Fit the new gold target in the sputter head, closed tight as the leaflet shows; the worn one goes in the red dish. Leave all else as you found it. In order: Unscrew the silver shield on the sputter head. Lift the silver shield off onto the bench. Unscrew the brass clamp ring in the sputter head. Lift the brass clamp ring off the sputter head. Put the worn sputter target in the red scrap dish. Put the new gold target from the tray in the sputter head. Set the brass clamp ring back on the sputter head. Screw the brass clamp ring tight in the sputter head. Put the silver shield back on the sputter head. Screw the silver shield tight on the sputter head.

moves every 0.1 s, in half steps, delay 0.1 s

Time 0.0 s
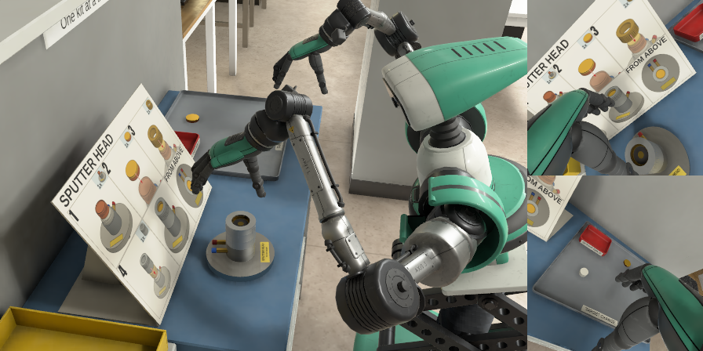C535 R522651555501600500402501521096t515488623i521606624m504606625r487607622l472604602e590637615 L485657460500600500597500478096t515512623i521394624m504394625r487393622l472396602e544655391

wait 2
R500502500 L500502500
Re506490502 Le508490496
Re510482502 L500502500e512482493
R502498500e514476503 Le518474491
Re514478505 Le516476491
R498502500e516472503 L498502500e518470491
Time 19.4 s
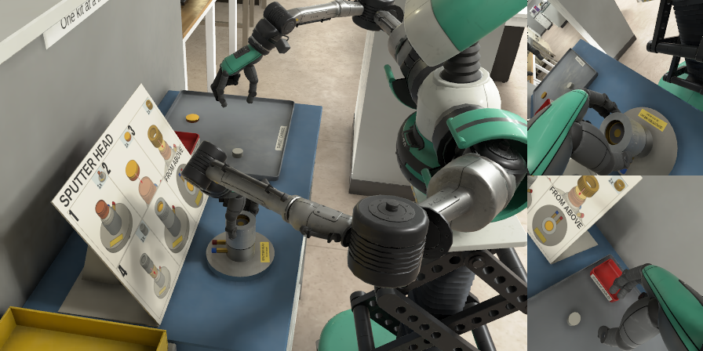C535 R483660553500600500403500474050t515514624i523579625m506579625r490540566l478539560e572620615 L491677456501600499477499403052t515486625i524420626m506420625r490459557l478459552e546619378

L500498500500398500500
L500500500500406500500r499498499
L498500500500412502500e533478484
L500500500500416502500
L500500500500416500500e507500494
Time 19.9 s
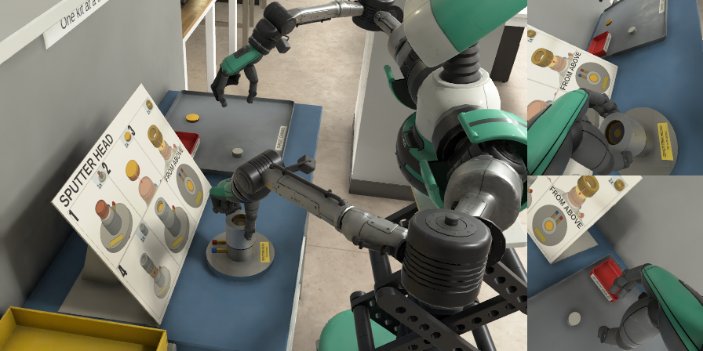C535 R484660553500600500403500474050t515514624i523579625m506579625r490540566l478539560e571620615 L491677456500600500559500419052t515486624i524420626m506420625r490457556l478458551e557614372

L500500500500412498500e488524501
L498500498500404500500
Re500496498 L498500498500396500500
L498500500498390500500
L498500500498388500500
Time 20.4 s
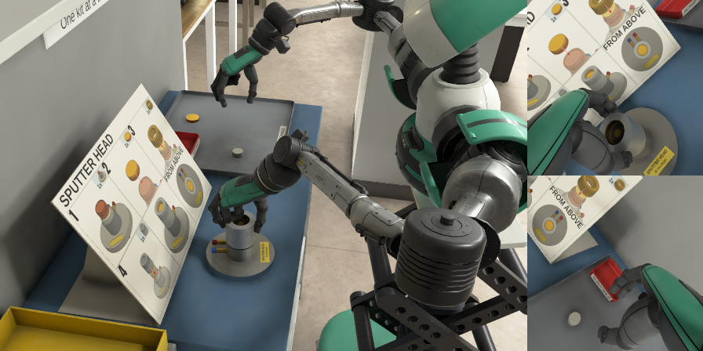C535 R483660553500600500403500474050t515514624i523579625m506579625r490540566l478539560e572620615 L491677456501600501599500489052t515487624i524420626m506420625r490457556l478458551e549614377

L498500498498388498500
L498500498500388498500e426478589
L500500498498388498500
Re500500500 L500500500498390498500e447474592
L500500500499390496500t503471494i498513498m500513497e464452594
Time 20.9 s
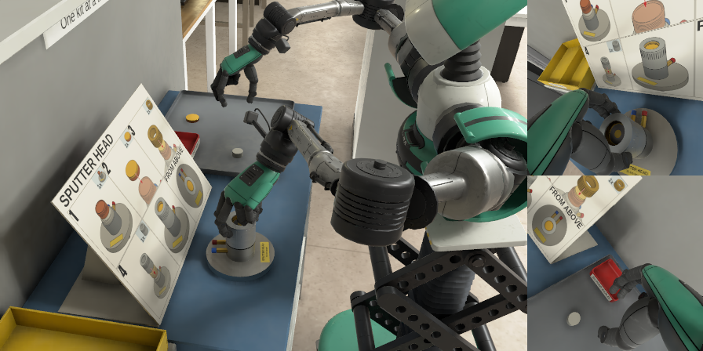C535 R483660553500600500403500474050t515514624i523579625m506579625r490540566l478539560e572620615 L491677456499600501564500577052t515487624i524421626m506420625r490457556l478458551e532609398

Re500502500 L500500500499404496500t502486499i499506500m500506499e478450583
L502500500497428497500t501500500i501500500m500501500e489462560
L502498500500458498500t500501500i500499500m500499500
L502500500500482498500t501501500i500498500m500499500e498490517
Lt501501500i500498500m500498500
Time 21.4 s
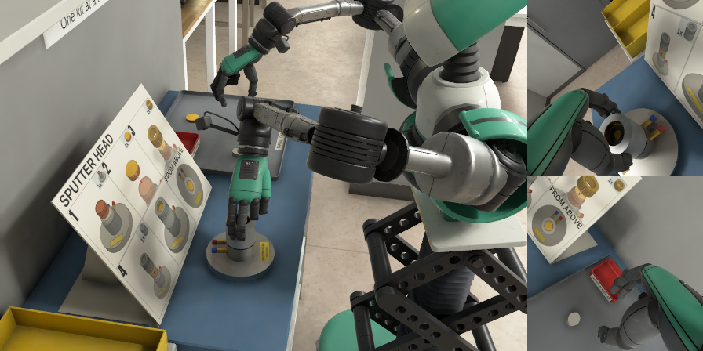C535 R483660553500600500403500474050t515514624i523579625m506579625r490540566l478539560e572620615 L491677456500600500506500600056t514490624i524419626m506419626r490457556l478458551e528601411

Lt501503500i500497500m500497500
Lt500506500i500495500m500494500r500501502l500501501
Lt500503500m500496500r500502506l501502505
Lr500502504l500501504
L500498500500512500500t500499500i499500500r501503504l500501503
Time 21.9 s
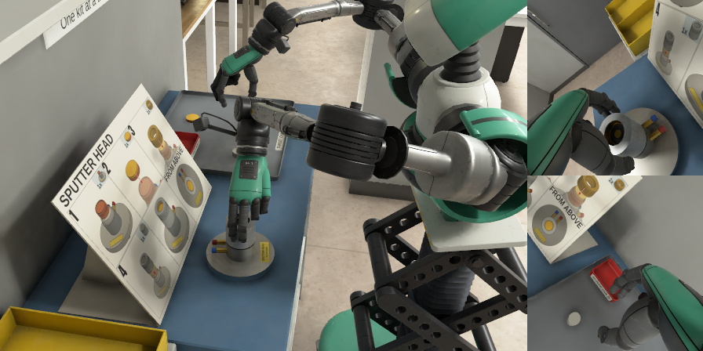C535 R483660553500600500403500474050t515514624i523579625m506579625r490540566l478539560e572620615 L491677456500600499505501600066t515494625i524414626m506413626r490459560l478460554e528600411

L500498500500534500500r501502504l501502503
L500500500502564500500t500499500
L502500500502592502500r500500502l501501502e531484448
L502500500500606502500r499500502l500500501
L502498500500612502500r499499501e552492421
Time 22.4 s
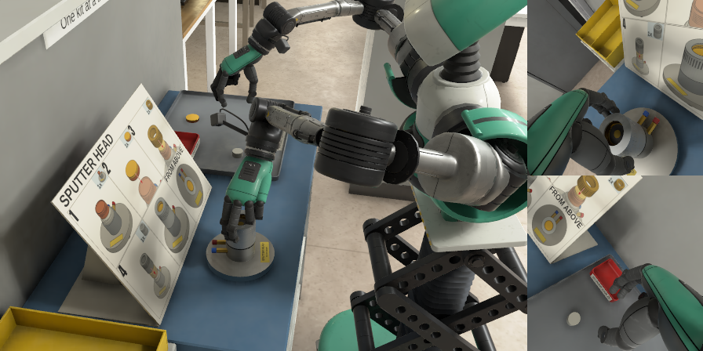C535 R483660553500600500403500474050t515514624i523579625m506579625r490540566l478539560e572619615 L491677456500600500554500584065t515493624i523414626m506413626r491461564l479462558e534598401

L502498500500612500500r500499501l500499501
L500498500500612500500r500499501
L500498500500610500500l500499501
L500500498500610502500
L500500498502606502500
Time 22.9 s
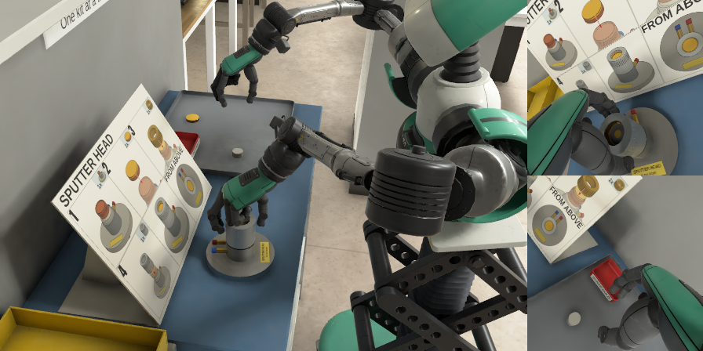C535 R483660553500600500403500474050t515514624i523579625m506579625r490540566l478539560e572620615 L491677456501600499600499501065t515493624i523414626m506413626r490460566l479461559e550604379

L500500498502596500500
L500500498502588500500
L498498500502584500500e516532480
L498498500502582500500e501542487
L498498498502584500500
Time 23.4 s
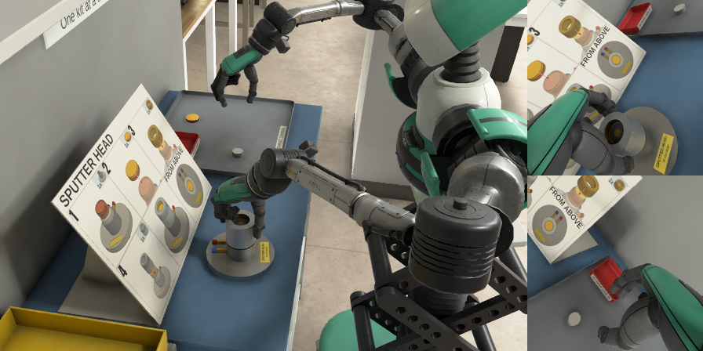C535 R483660553500600500403500474050t515514624i523579625m506579625r490540566l478539560e572619615 L491677456500600499568499427065t515493624i523414626m506413626r490460566l478461559e557614372

L500500498502588498500
L498498500502592498500
L498500502502600498500
L500500502502608500500e435510549
L500500502502612500500
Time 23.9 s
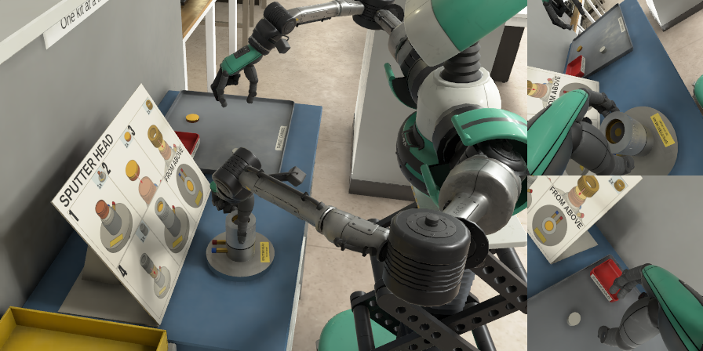C535 R483660553500600500403500474050t515514624i523579625m506579625r490540566l478539560e572620615 L491677456500600499483499402065t515493624i523414626m506413626r490460566l478461559e546619379

L500498500502612498500
L500500502500612498500e432502579
L500500502500612498500
L500500500498612500500
L500498500498608500500t500498500i500501500m500502500e456496578
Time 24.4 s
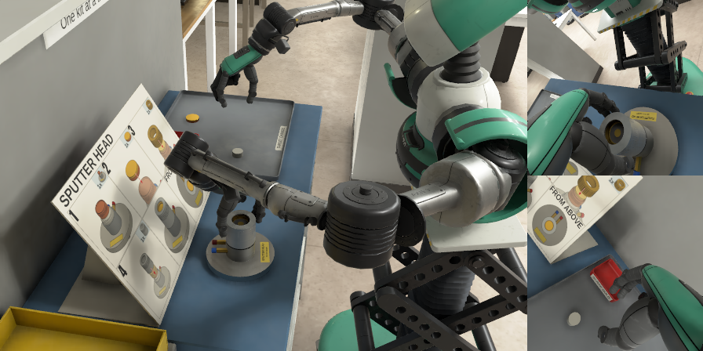C535 R483660553500600500403500474050t515514624i523579625m506579625r490540566l478539560e572620615 L491677456500600501408500461065t515493624i523414626m506413626r490460566l478461559e530620397

L500498500498588500500t500493500i500506500m500508500
L502498500496564501500t500494500i500506500
L502500498496534501500t501493500i500503500m500503500r500500499
Lt501484498i500506499m500506498r500500497l501500498
Lt502473496i499511499m500511497
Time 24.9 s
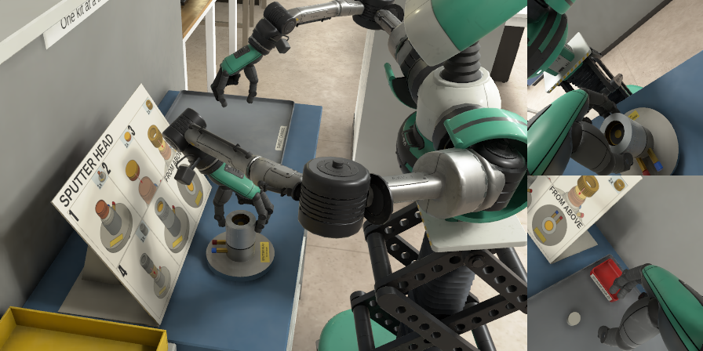C535 R483660553500600500403500474050t515514624i523579625m506579625r490540566l478539560e572620615 L491677456500600500400500509054t515488624i523418626m506419625r490460565l479461559e525620406

Lt502472495i499512499m500512497r500500497l501500497
L500500500500498500500t502470494i499515498m500516497r500500497
L502500500500476500500m500516496l501500498e502498491
L502500500500448500500r500500497l500500498
L500498500500418500500l500500498e524500452
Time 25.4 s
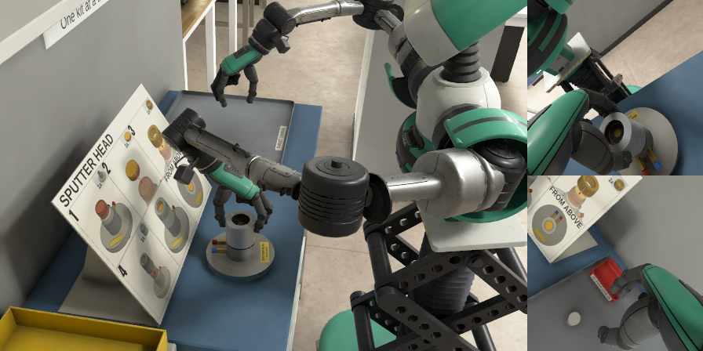C535 R483660553500600500403500474050t515514624i523579625m506579625r490540566l478539560e572620615 L491677456500600500400500498052t515486625i524420625m506420625r490460561l479461555e526619404

L500498500500400500500
L500498500502392500500t503470493r500499497l500499498e546500424
L500498500502390500500
L500498500502388500500e566494420
L500498500500388500500i498515498r500499499l500499499
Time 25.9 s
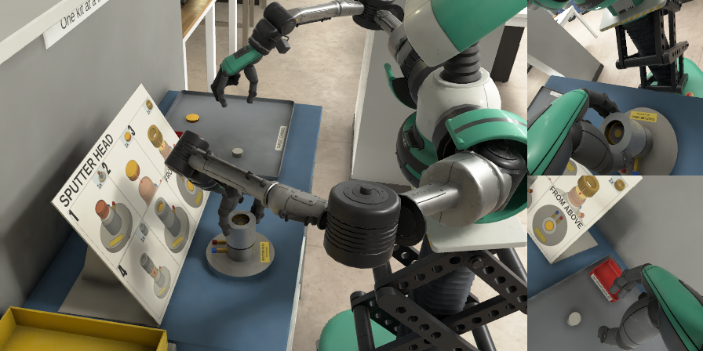C535 R483660553500600500403500474050t515514624i523579625m506579625r490540566l478539560e572620615 L491677456500600499440500420052t515486625i524420625m506420625r490459557l479460552e538619386

L500498500500388502500
L500500500500390502500e569490443
L500500500502398502500r499499499l500499499
L500500500502406502500
L498500500500410502500e537478481
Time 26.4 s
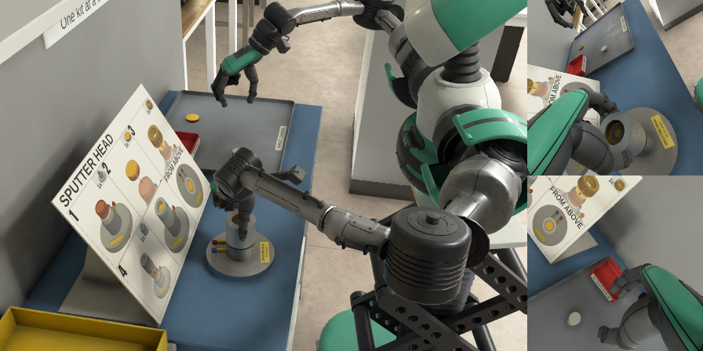C535 R484660553500600500403500474050t515514624i523579625m506579625r490540566l478539560e572620615 L491677456500600499530499405052t516486624i524420625m506420625r490458556l478458551e555617373

L500500500500412500500
L500500500500414500500e505500497
Re500500502 L498500500500410500500e492524500
L498500498500404500500
L498500498500396500500
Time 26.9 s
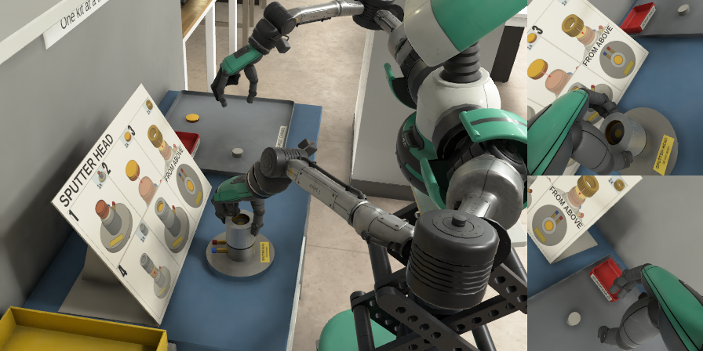C535 R483660553500600500403500474050t515514624i523579625m506579625r490540566l478539560e572620615 L491677456501600500589499454052t516486624i524420625m506420625r490458556l478458551e555617372

L498500498500392500500
L498500498500388500500
L498500498498388500500e419476584
L498500498498388500500t500470493m500514497r500499500e423474593
L500500498498388498500
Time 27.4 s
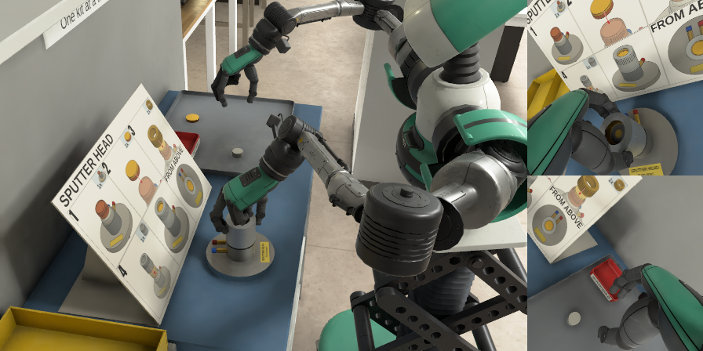C535 R484660553500600500403500474050t515514624i523579625m506579625r490540566l478539560e572619615 L491677456500600501589500546052t516487624i524420625m506420625r490458556l478458551e537611389

L500500498500388498500e447476590
Re500502500 L500498500499390496500e464448594
L502494500498406498500e481434586
L502492500498428498500e492452563
L500492500500456498500e500466537
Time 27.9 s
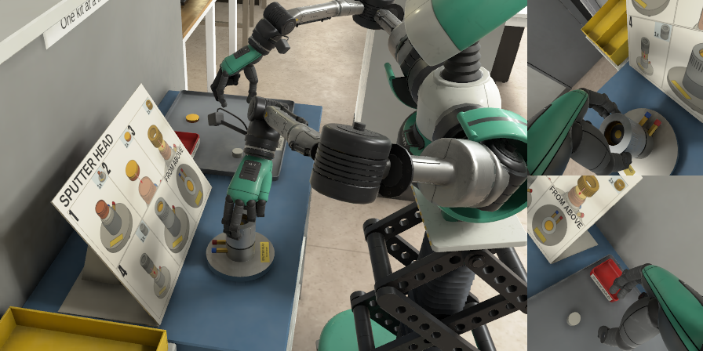C535 R483660553500600500403500474050t515514624i523579625m506579625r490540566l478539560e572620615 L491676456499600500513500599052t514487624i524420625m506420625r490457556l478458551e529601409

hold
hold
hold
L500496500t504469494
L500486500
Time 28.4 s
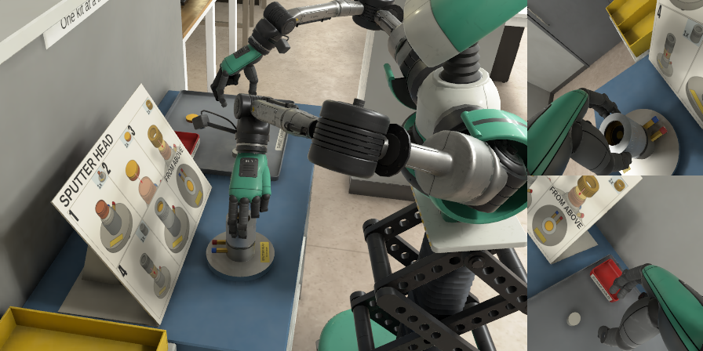C535 R483660553500600500403500474050t515514624i523579625m506579625r490540566l478539560e572620615 L491676456500600500505500600052t514487624i524420625m506420625r490457556l478458551e529599411

L500472500
L502452500e517462504
L503438503500504500500e524450507
L505438515500532500500e527454500
L509452529500562500500e524470488
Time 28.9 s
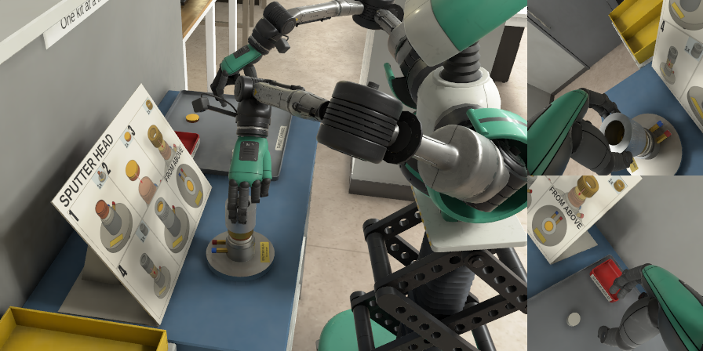C535 R483660553500600500403500474050t515514624i523579625m506579625r490540566l478539560e572620615 L491664457500600500513500599052t515487625i524420626m506420625r490457556l478458551e533591412

L509472539500586500500e522480479
L510492545500598500500e520492469
L511502549500604500500e513510458
L511504549500604502500e513520450
L511502547502604502500e518520445
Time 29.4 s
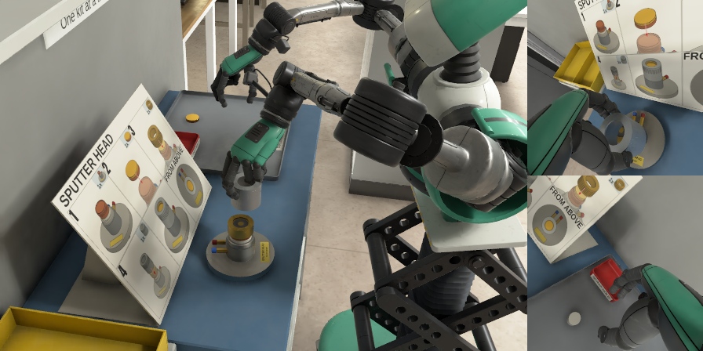C535 R483660553500600500403500474050t515514624i523579625m506579625r490540566l478539560e572620615 L493661469501600499583500555052t515487625i524420626m506420625r490457556l478458551e538590403

L511502547502604500500e520522444
L511500547502604500500e519528447
L511502547502604500500e516534451
L511504549502604500500e509538459
L511512547502602500500e503540467
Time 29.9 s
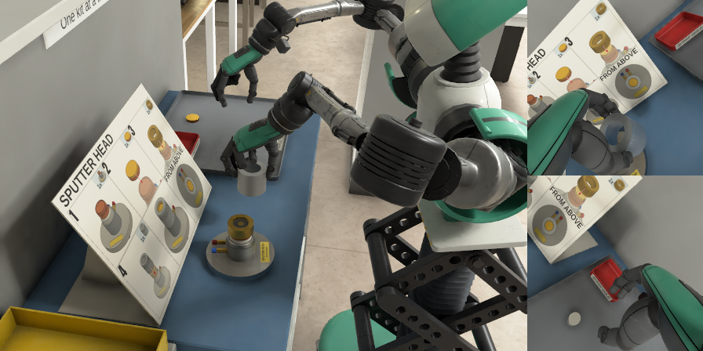C535 R483660553500600500403500474050t515514624i523579625m506579625r490540566l478539560e572620615 L496662481501600499594499466052t515487625i524420626m506420625r490457556l478458551e542597392

L508538543502596502500e490546482
L506568538504584499500e478552495
L503592524504552499500t501469493i498514498e474550504
L502602510502524500500e475546508
L503592503e477538509
